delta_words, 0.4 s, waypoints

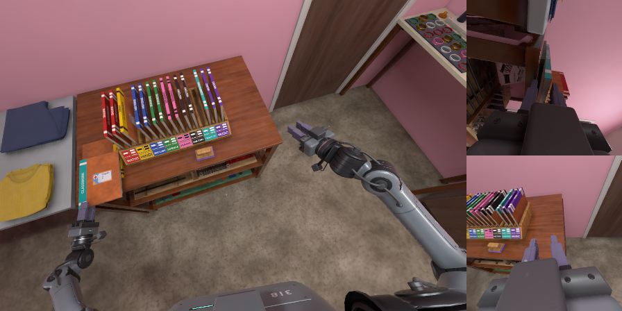R 224 533 315, -44 43 79, 87 0 49, 28. L -638 773 65, -15 0 99, 0 -100 0, 28. Base. Camera 790, 0 93 36, 100 0 0

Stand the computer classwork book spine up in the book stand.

L right 0 close 28 B500500500
